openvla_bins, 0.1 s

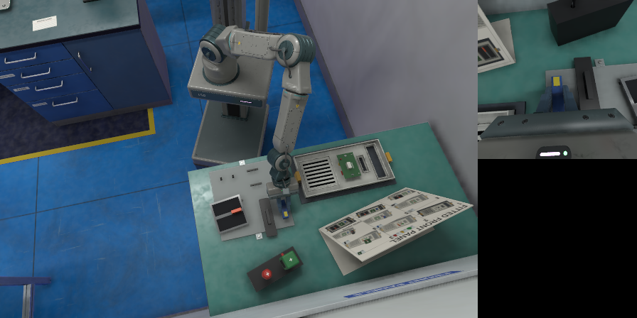R 174 189 1145, 15 85 51, -98 21 -5, 21. Base. Camera 1176, -3 -37 -93

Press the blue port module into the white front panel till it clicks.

130 123 118 128 128 128 30 128 128 128
